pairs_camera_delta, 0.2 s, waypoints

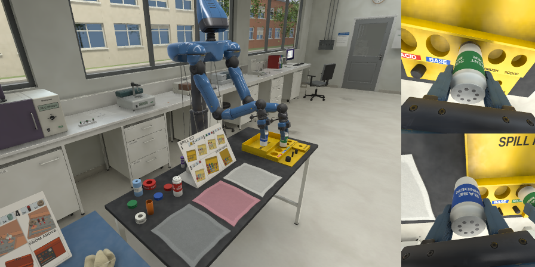R 455 12 1593, 21 94 27, 56 -34 75, 52. L 639 27 1708, 18 95 26, 67 -31 67, 53. Base. Camera 832, -3 -92 -39

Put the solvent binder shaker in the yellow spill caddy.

R: position x=+0 y=-1 z=+0 grip=-6 | L: position x=+0 y=+2 z=+1 rotation rx=+0.2 ry=+0.3 rz=+0.1 grip=-6 | base forward=-1 left=+0 turn_left=+0.0
